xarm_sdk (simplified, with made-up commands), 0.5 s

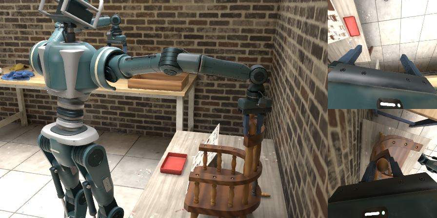R 152 -806 524, 0 0 -100, -74 68 0, 40. L 500 165 667, 0 0 -100, 0 100 0, 110. Base. Camera -906 -1137 965, 78 53 -32, 56 -83 0
right.set_servo_cartesian([152.0, -806.2, 524.4, 179.9, -0.1, -132.7])
right.set_gripper_position(308)
left.set_servo_cartesian([500.4, 165.2, 666.8, -180.0, 0.0, -179.9])
left.set_gripper_position(850)
base.move(0.0, 0.0, 0.0)

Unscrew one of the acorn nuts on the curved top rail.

right.set_servo_cartesian([152.2, -806.1, 525.0, 180.4, -0.1, -202.7])
left.set_servo_cartesian([500.4, 164.9, 667.0, -180.0, 0.0, -179.9])
base.move(0.1, 0.0, 0.0)
